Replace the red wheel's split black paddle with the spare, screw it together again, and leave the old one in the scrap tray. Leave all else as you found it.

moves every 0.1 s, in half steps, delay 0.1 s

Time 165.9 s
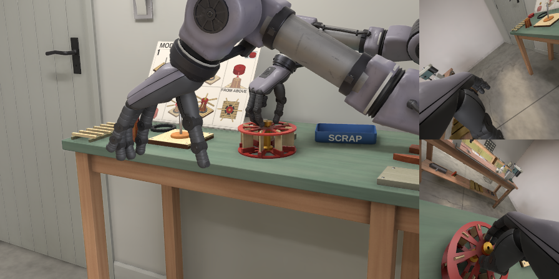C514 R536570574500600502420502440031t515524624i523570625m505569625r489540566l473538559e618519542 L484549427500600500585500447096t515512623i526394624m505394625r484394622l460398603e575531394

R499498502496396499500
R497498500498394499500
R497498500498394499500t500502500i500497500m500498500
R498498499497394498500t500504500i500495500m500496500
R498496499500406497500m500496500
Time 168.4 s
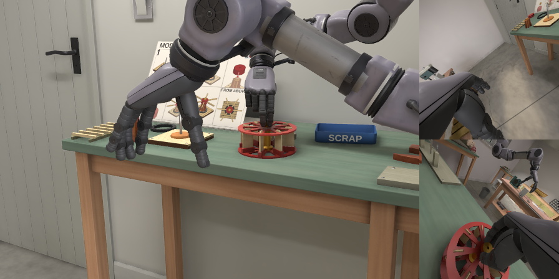C514 R536571574501600500476501403018t516530624i522563625m505563625r488543556l472539551e594509544 L484549427500600500585500447096t515512623i526394624m505394625r484394622l460398603e575531394

R500500500500494500500
hold
hold
hold
hold
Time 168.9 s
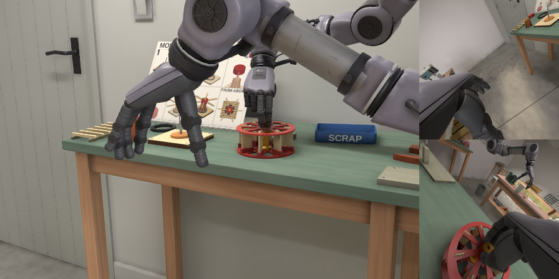C514 R536571574501600500479500402018t515530624i522563625m505564625r488543556l472540551e593509544 L484549427500600500585500447096t515512623i526394624m505394625r484394622l460398603e575531394

Rt501508498i500495499l500501500
R500500500500508500500t500506499i500496499m500496498
R500500500500532500500
R500502500499554502500
R500502500500562503500t501507498
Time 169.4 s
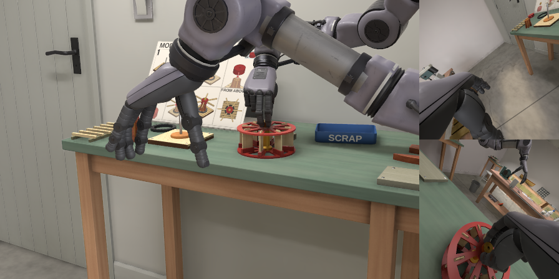C514 R536571574501600500458500409018t515530624i522563625m505564625r488543556l472541551e601512544 L484549427500600500585500447096t515512623i526394624m505394625r484394622l460398603e575531394

R500500500502558501500t501508498m500495498
R501500498499546502500t502509498i500495499
R500500500499530502500
R500500500500514500500
Rt501506498i500496499
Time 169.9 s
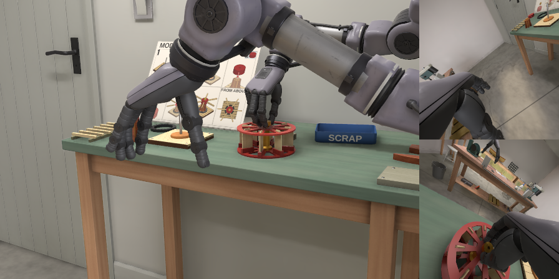C514 R535571574500600500429500430018t515530624i522563625m505564625r488543556l472541551e613517543 L484549427500600500585500447096t515512623i526394624m505394625r484394622l460398603e575531394

Rm500496499
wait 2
R500500500500512500500m500496498r500500501
R500502500500526500500
R500502500500538500500
R500500500500550500500
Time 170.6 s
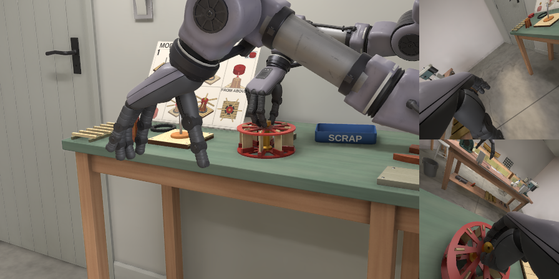C514 R535571574500600500420500439018t515530624i522563625m505564625r488543556l472541551e617518541 L484549427500600500585500447096t515512623i526394624m505394625r484394622l460398603e575531394

R500500500500568500500t501508499
R498502499502582501500t501507499
R498502499502594501500t501508498m500495498r500500499
R498502499500606500500t501510497i500495498
R498502499500610500500
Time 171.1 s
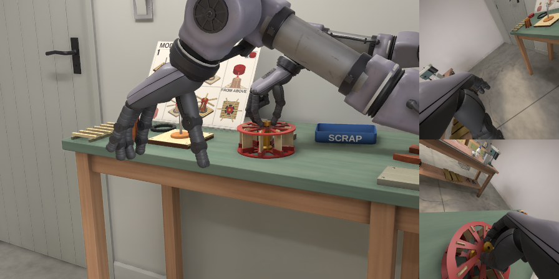C514 R535571574501600500400501509018t515530624i522563625m505564625r488543556l472541551e627526527 L484549427500600500585500447096t515512623i526394624m505394625r484394622l460398603e575531394

R498500499502610501500
R497500500503610500500
R497500500501612498500m500494498
R497500500501610498500
R496500502501612498500
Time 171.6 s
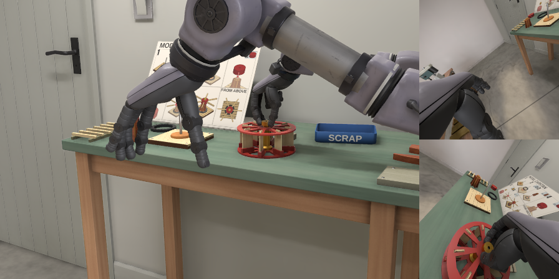C514 R535571574499600499456501590018t515530624i522563625m505564625r488543556l472541551e613530507 L484549427500600500585500447096t515512623i526394624m505394625r484394622l460398603e575531394

R498500503500612497500
R499500502500612497500
R499500502501608496500
R499500502500610497500
R499500502500612497500
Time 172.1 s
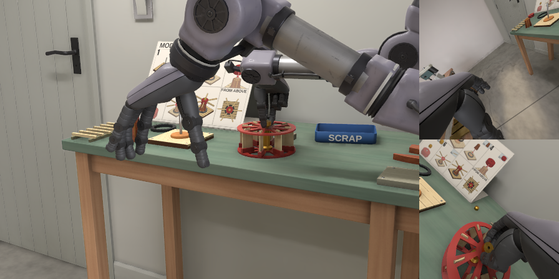C514 R535571574499600500554501584018t515530624i522563625m505563625r488543556l472541551e588521510 L484549427500600500585500447096t515512623i526394624m505394625r484394622l460398603e575531394

R502500501500610497500
R502498501497610498500
R502498501497606498500t501507498i500497499m500496498
R503498500497588498500t500502500i500499500m500499500
R504498498498564499500t500499500i500501500m500501500
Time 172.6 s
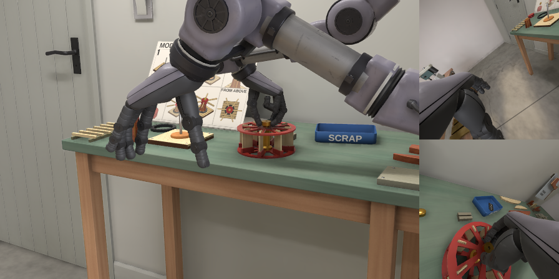C514 R535571575499600501600501500018t515530624i522563625m505564625r488543556l472541551e569502526 L484549427500600500585500447096t515512623i526394624m505394625r484394622l460398603e575531394

R501498498498534499500
R501498498i500501500m500501500
R501500498497502500500t501500500i500501500m500501500
R501500498t500497500i500503500m500503500
Rt500497500i500504500
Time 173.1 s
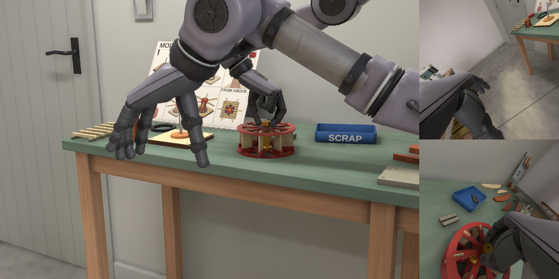C514 R535571575500600500598500478023t515528624i522565625m505565625r488543556l472541551e567498529 L484549427500600500585500447096t515512623i526394624m505394625r484394622l460398603e575531394

Ri500503500
Ri500502500m500502500r500498504l500498503
Ri500501500r500497506l501497505
Rt500499500i500502500r500498508l501498505
R498500499m500501500l500499505
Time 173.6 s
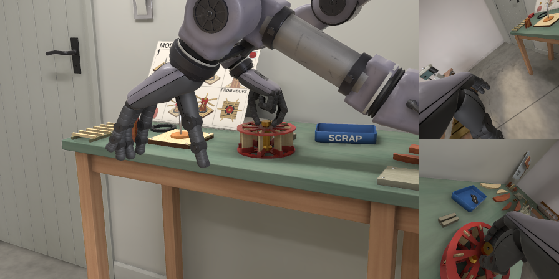C514 R535571574500600500598500478029t514525624i522568625m505569625r489541560l473538554e567498529 L484549427500600500585500447096t515512623i526394624m505394625r484394622l460398603e575531394

Rr500500504l500500504
hold
Rr500500502
hold
R500500500500488500500
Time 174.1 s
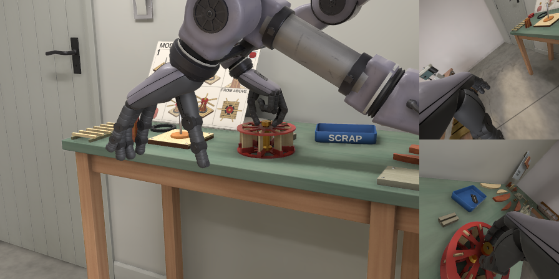C514 R535571574500600500598500478031t514524624i523570625m505570625r489540566l473538559e567498529 L484549427500600500585500447096t515512623i526394624m505394625r484394622l460398603e575531394

R498498499500466500500
R497500498500438500500
R498500499500412500500
R500500497500396500500
R501500498500392500500
